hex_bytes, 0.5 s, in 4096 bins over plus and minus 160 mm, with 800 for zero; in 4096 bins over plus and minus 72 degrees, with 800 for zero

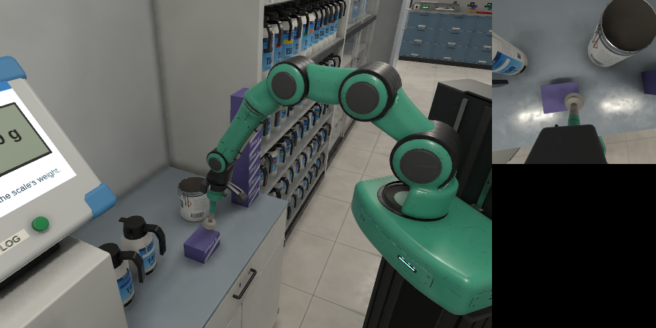R -107 727 884, -17 97 15, 48 -5 87, 40. Camera 816, 1 49 87, 100 -1 0

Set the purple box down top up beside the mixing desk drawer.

8AB81C4E681C829808000
